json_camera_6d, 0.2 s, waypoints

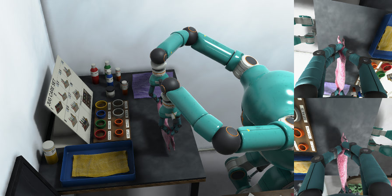R 61 4 1540, 5 79 61, 98 -15 12, 1, tips 0 -11 146, 12 5 147, -12 9 146. L 96 139 1368, 3 78 62, -98 14 -12, 0, tips 0 5 146, 12 -8 147, -12 -10 146. Base. Camera 1110, -3 -79 -61
{"right": {"position": [0.061, 0.004, 1.540], "rotation": [-0.191, -0.589, 0.786, 0.981, -0.152, 0.124], "gripper": 0.001, "thumb": [0.000, -0.011, 0.146], "index": [0.012, 0.005, 0.147], "middle": [-0.012, 0.009, 0.146]}, "left": {"position": [0.096, 0.139, 1.368], "rotation": [0.185, 0.606, -0.774, -0.982, 0.142, -0.123], "gripper": 0.000, "thumb": [0.000, 0.005, 0.146], "index": [0.012, -0.008, 0.147], "middle": [-0.012, -0.010, 0.146]}, "base": [0.000, 0.000, 0.000]}

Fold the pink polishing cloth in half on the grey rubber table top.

{"right": {"position": [0.052, -0.003, 1.528], "rotation": [-0.281, -0.576, 0.768, 0.959, -0.197, 0.203], "gripper": 0.000, "thumb": [0.000, 0.003, 0.139], "index": [0.012, -0.005, 0.142], "middle": [-0.012, 0.000, 0.143]}, "left": {"position": [0.109, 0.129, 1.359], "rotation": [0.275, 0.590, -0.759, -0.961, 0.194, -0.197], "gripper": 0.000, "thumb": [0.000, -0.009, 0.139], "index": [0.012, 0.004, 0.142], "middle": [-0.012, 0.000, 0.142]}, "base": [0.000, 0.000, 0.000]}
